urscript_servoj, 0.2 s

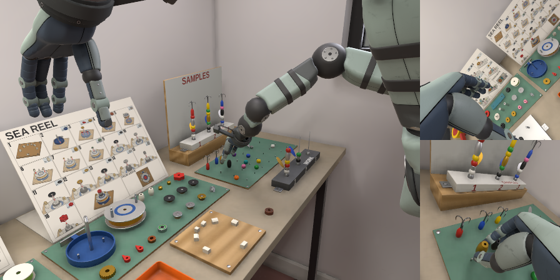R joints 110 -3 34 71 53 7 55, 664 -124 842, 37 21 -90, 51 -86 1, 4, tips 12 27 105, 13 49 106, 6 37 55, -8 34 49. L joints 162 16 -65 68 -70 -44 5, 435 505 1198, -1 0 -100, -100 0 1, 81, tips 13 10 103, 18 -89 104, 3 -89 105, -11 -90 102. Torso joints 669. Base. Camera 107 697 1294, 56 -75 -36, -81 -59 -3
servoj([1.9124, -0.0584, 0.6005, 1.2308, 0.9334, 0.1202, 0.9533]) # right
rq_move(243) # right
set_thumb([0.012, 0.027, 0.105]) # right
set_index([0.013, 0.049, 0.106]) # right
set_middle([0.006, 0.037, 0.055]) # right
set_ring([-0.008, 0.034, 0.049]) # right
servoj([2.8237, 0.2798, -1.1353, 1.1872, -1.2179, -0.7679, 0.0942]) # left
rq_move(0) # left
set_thumb([0.013, 0.010, 0.103]) # left
set_index([0.018, -0.089, 0.104]) # left
set_middle([0.003, -0.089, 0.105]) # left
set_ring([-0.011, -0.090, 0.102]) # left
set_torso([0.669])
set_base([0.000, 0.000, 0.0000])

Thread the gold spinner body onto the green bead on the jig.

servoj([2.0293, 0.0253, 0.6240, 1.4265, 0.9589, 0.1550, 0.9920]) # right
rq_move(255) # right
set_thumb([0.014, 0.036, 0.102]) # right
set_index([0.014, 0.040, 0.103]) # right
set_middle([0.006, 0.038, 0.054]) # right
set_ring([-0.008, 0.035, 0.049]) # right
servoj([2.8245, 0.2771, -1.1368, 1.1902, -1.2184, -0.7669, 0.0936]) # left
set_base([0.000, 0.000, 0.0003])
